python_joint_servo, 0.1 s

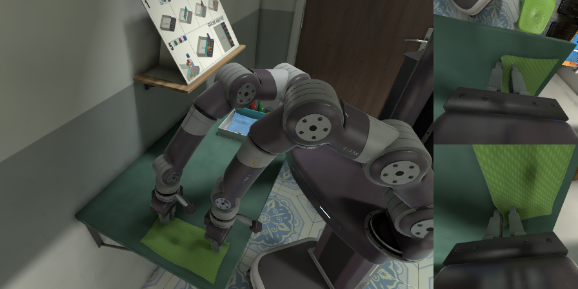R joints -10 46 19 75 -9 32 61, 556 -125 15, 13 -6 -99, 69 72 5, 19. L joints -28 39 14 104 -5 18 -12, 426 6 15, 10 -2 -100, 70 71 5, 19. Torso joints 658. Base. Camera 533 378 704, -21 -74 -64, -96 29 -1
right.servo_j([-0.167, 0.807, 0.339, 1.313, -0.160, 0.565, 1.069])
right.gripper.move(0.019)
left.servo_j([-0.481, 0.681, 0.245, 1.807, -0.093, 0.314, -0.212])
left.gripper.move(0.019)
torso.move(0.658)
base.move(0.000, 0.000, 0.000)

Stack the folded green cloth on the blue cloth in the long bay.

right.servo_j([-0.171, 0.817, 0.336, 1.304, -0.172, 0.580, 1.081])
right.gripper.move(0.011)
left.servo_j([-0.477, 0.681, 0.248, 1.812, -0.067, 0.302, -0.240])
left.gripper.move(0.011)
